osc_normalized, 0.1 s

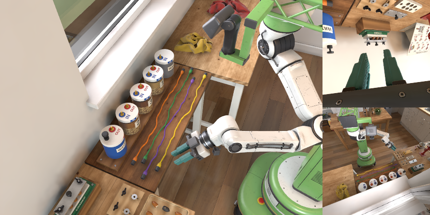R 436 541 1057, 54 67 -51, -78 62 0, 27. Base. Camera 136 978 2041, 39 -48 -78, -81 -59 -5

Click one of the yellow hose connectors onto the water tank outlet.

[0.066, -0.026, -0.086, -0.043, 0.024, 0.127, 0.42, 0.000, 0.000, 0.000]
